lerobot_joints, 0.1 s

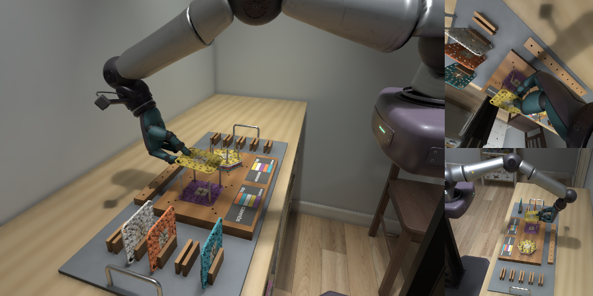R joints -17 79 -29 42 29 98 -4, 548 94 140, -94 -1 -33, 33 0 -94, 0, tips 15 39 124, 24 53 126, 7 54 125, -10 43 56, -22 42 51. Torso joints 805. Base. Camera 277 588 421, 30 -85 -43, -94 -34 0
{"j1.pos": -17.1, "j2.pos": 78.8, "j3.pos": -28.7, "j4.pos": 42.1, "j5.pos": 29.1, "j6.pos": 97.9, "j7.pos": -4.1, "grip.pos": 0, "thumb_x.pos": 14.8, "thumb_y.pos": 38.6, "thumb_z.pos": 123.9, "index_x.pos": 23.5, "index_y.pos": 53.2, "index_z.pos": 125.7, "middle_x.pos": 7.0, "middle_y.pos": 54.0, "middle_z.pos": 124.8, "ring_x.pos": -10.4, "ring_y.pos": 43.0, "ring_z.pos": 55.7, "little_x.pos": -21.9, "little_y.pos": 41.7, "little_z.pos": 50.7, "t1.pos": 805.4, "forward.pos": 0.0, "left.pos": 0.0, "turn_left.pos": 0.0}

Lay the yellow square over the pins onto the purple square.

{"j1.pos": -14.0, "j2.pos": 84.5, "j3.pos": -27.9, "j4.pos": 33.3, "j5.pos": 29.1, "j6.pos": 103.7, "j7.pos": -2.3, "grip.pos": 0, "thumb_x.pos": 16.9, "thumb_y.pos": 55.1, "thumb_z.pos": 117.0, "index_x.pos": 21.8, "index_y.pos": 45.4, "index_z.pos": 122.6, "middle_x.pos": 6.0, "middle_y.pos": 46.5, "middle_z.pos": 121.2, "ring_x.pos": -10.1, "ring_y.pos": 42.5, "ring_z.pos": 56.0, "little_x.pos": -21.5, "little_y.pos": 41.6, "little_z.pos": 50.7, "t1.pos": 805.5, "forward.pos": -0.1, "left.pos": 0.1, "turn_left.pos": 0.0}
